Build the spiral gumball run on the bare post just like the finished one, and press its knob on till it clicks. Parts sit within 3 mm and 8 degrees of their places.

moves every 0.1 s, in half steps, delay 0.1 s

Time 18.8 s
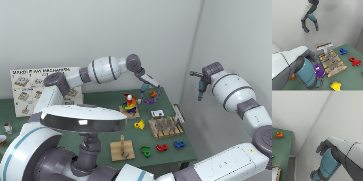C537 R609684501500600500539500592073t522511653i534605654m509605655e619636363 L530698497493598479401490486055t523480653i534405654m509404655e399671490

L469502429498596500500e536522501
L469502429496596500500e547514502
L467502430496596502500e551510502
L467502428498596502500e557510501
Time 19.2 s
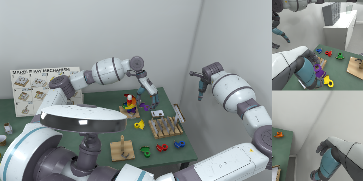C537 R609685502500600500539500592073t522511653i534605654m509605655e619636363 L523698484481598488414490550055t523480653i534405654m509404655e405675490

L467500428498596502500e556508499
L467500428498596502500e554500499
L465500428498596502500e542460501
L465500428498594502500e532416502
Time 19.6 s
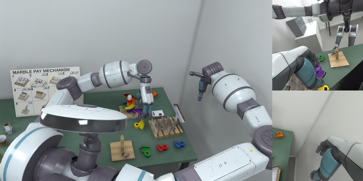C537 R609685502500600500539500592073t522511653i534605654m509605655e619636363 L515699470478598502463490592055t523480653i534405654m509404655e415677490

L464498426500594502500e526386499
L462502426498594502500e527378493
L461500428498596502500e530368484
L461500430498596502500e531366476
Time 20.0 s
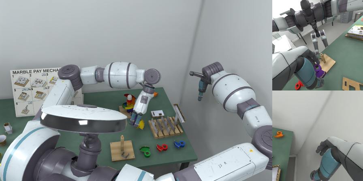C537 R609684501500600500539500592073t522511653i534605654m509605655e619636363 L508699456484597516528489596055t523480653i534405654m509404655e420658490

L461500430500594502500e528362468
L461500430500592502500t500488499i499506500m500507498e529400472
L464500438500582502500e525426475
L469502449498570500500e521444477
